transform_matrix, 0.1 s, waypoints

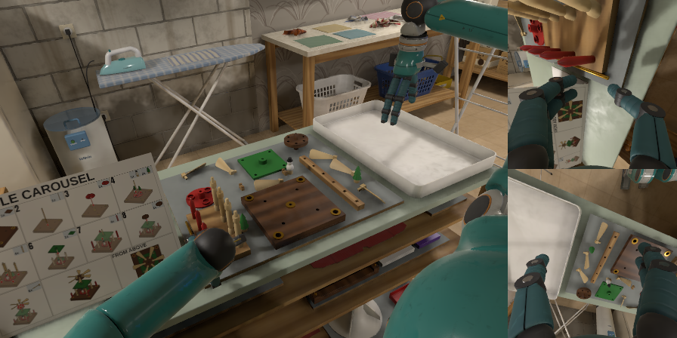R 370 -482 294, 0 0 -100, 0 100 0, 126, tips 0 -75 146, 12 74 147, -12 74 147. L 574 59 72, 59 -27 -76, -72 26 -64, 45, tips 0 31 145, 12 -30 147, -12 -30 147. Base. Camera 98 355 671, 58 -60 -55, -75 -66 -8
right matrix: -1.000 0.001 0.001 0.370 0.001 1.000 0.000 -0.482 -0.001 0.000 -1.000 0.294; gripper: 0.126; thumb: 0.000 -0.075 0.146; index: 0.012 0.074 0.147; middle: -0.012 0.074 0.147
left matrix: -0.369 -0.720 0.588 0.574 -0.929 0.259 -0.265 0.059 0.038 -0.644 -0.764 0.072; gripper: 0.045; thumb: 0.000 0.031 0.145; index: 0.012 -0.030 0.147; middle: -0.012 -0.030 0.147
base: 0.000 0.000 0.000

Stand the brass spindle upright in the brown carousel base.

right matrix: -1.000 0.001 0.001 0.371 0.001 1.000 0.000 -0.483 -0.001 0.000 -1.000 0.294
left matrix: -0.369 -0.719 0.588 0.589 -0.928 0.259 -0.267 0.052 0.040 -0.645 -0.763 0.048; gripper: 0.046; thumb: 0.000 0.032 0.145; index: 0.012 -0.031 0.147; middle: -0.012 -0.031 0.147
